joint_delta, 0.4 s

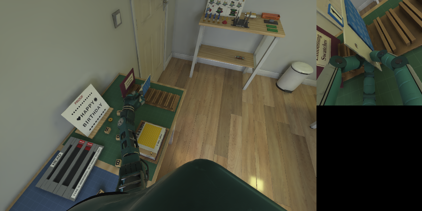R joints 36 24 59 53 22 104, 538 -456 63, 30 -82 -49, -57 26 -78, 0, tips 0 -6 151, 8 5 153, -6 3 151. Torso joints 698. Base. Head -52 52. Camera 77 -60 737, 39 -49 -79, -78 -62 0

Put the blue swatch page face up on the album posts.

R467424699723445210543t500529478i462478462m535480465 B500500500
